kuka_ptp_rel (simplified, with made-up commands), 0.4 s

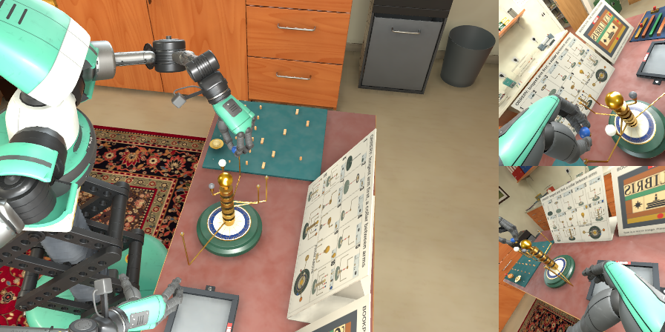R joints 107 134 -106 128 -45 59 -172, 296 -336 924, -8 88 -48, 96 -5 -27, 96, tips 15 -12 123, 21 106 124, 4 106 125, -13 107 122, -28 104 102. L joints 82 27 -56 109 63 -86 26, 498 -19 991, 0 1 -100, -72 70 1, 10, tips 15 -34 124, 24 -59 126, 6 -59 125, -10 -42 56, -22 -42 51. Torso joints 189. Base. Camera 493 -870 1869, 3 67 -74, 100 -7 -2

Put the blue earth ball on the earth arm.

R: PTP_REL {A1 -0.02, A2 0.08, A3 0.04, A4 0.08, A5 -0.01, A6 0.00, A7 0.01}
L: PTP_REL {A1 4.82, A2 -13.42, A3 -3.35, A4 -18.10, A5 -3.42, A6 3.11, A7 -3.43}
L: GRIP(0.0)
